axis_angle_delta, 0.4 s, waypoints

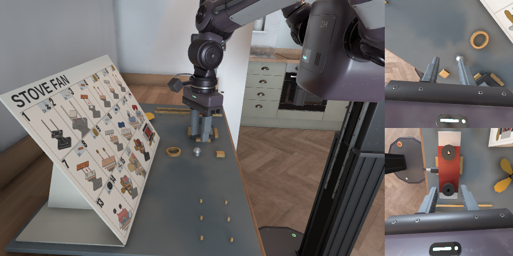R 458 -37 218, -1 14 -99, 100 7 0, 44. L 476 190 100, 1 0 -100, 59 -81 0, 36. Base. Camera 499 789 381, -1 -91 -40, -100 -2 5

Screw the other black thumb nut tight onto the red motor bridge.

right position: 0.0 0.1 -0.6; rotation: -0.12 -0.06 0.99 43.7
left position: 0.0 0.0 0.0
base: 0.0 0.0 0.0
